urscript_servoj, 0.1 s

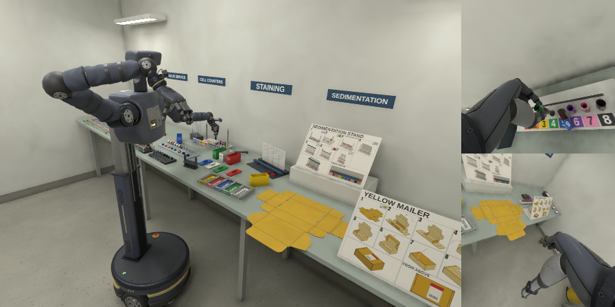R joints 9 120 21 118 109 -69 37, 424 -330 533, 0 0 -100, 100 0 0, 96, tips 15 -12 123, 21 106 124, 4 106 125, -13 107 122, -28 104 102. L joints -26 56 48 55 37 -53 33, 195 869 99, 0 -1 -100, -15 -99 1, 4, tips 16 -33 125, 16 -58 125, 7 -45 63, -10 -43 56, -22 -42 51. Torso joints 814. Base. Camera 889 -1244 777, -24 90 -36, 97 26 2
servoj([0.1575, 2.0962, 0.3580, 2.0650, 1.9082, -1.2006, 0.6510]) # right
rq_move(0) # right
set_thumb([0.015, -0.012, 0.123]) # right
set_index([0.021, 0.106, 0.124]) # right
set_middle([0.004, 0.106, 0.125]) # right
set_ring([-0.013, 0.107, 0.122]) # right
set_little([-0.028, 0.104, 0.102]) # right
servoj([-0.4583, 0.9711, 0.8433, 0.9513, 0.6417, -0.9281, 0.5729]) # left
rq_move(245) # left
set_thumb([0.016, -0.033, 0.125]) # left
set_index([0.016, -0.058, 0.125]) # left
set_middle([0.007, -0.045, 0.063]) # left
set_ring([-0.010, -0.043, 0.056]) # left
set_little([-0.022, -0.042, 0.051]) # left
set_torso([0.814])
set_base([0.000, 0.000, 0.0000])

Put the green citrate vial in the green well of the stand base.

servoj([0.1593, 2.0948, 0.3567, 2.0655, 1.9076, -1.2019, 0.6503]) # right
servoj([-0.4116, 0.9646, 0.7950, 0.8911, 0.6324, -0.8695, 0.5589]) # left
rq_move(255) # left
set_thumb([0.017, -0.045, 0.121]) # left
set_index([0.018, -0.048, 0.122]) # left
set_little([-0.021, -0.042, 0.051]) # left
set_base([0.000, 0.000, -0.0001])
